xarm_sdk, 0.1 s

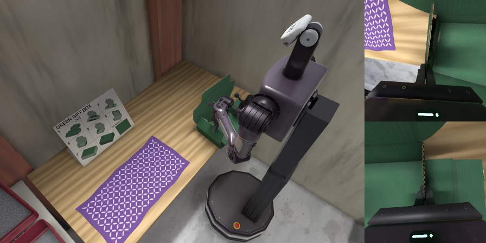R 339 -265 798, 41 -3 -91, -6 -100 0, 4. L 326 25 905, 3 35 -93, -9 -93 -36, 2. Base. Camera -83 854 2073, 40 -50 -77, -77 -64 1
right.set_servo_cartesian([338.5, -265.1, 797.9, 179.9, -24.2, -3.6])
right.set_gripper_position(29)
left.set_servo_cartesian([325.9, 24.7, 904.8, -159.2, 0.1, -5.5])
left.set_gripper_position(17)
base.move(0.0, 0.0, 0.0)

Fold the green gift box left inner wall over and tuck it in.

right.set_servo_cartesian([335.2, -267.0, 787.6, 179.9, -23.0, -3.3])
right.set_gripper_position(34)
left.set_servo_cartesian([326.6, 20.3, 903.7, -159.2, 0.1, -5.5])
left.set_gripper_position(1)
base.move(0.1, 0.1, 0.0)
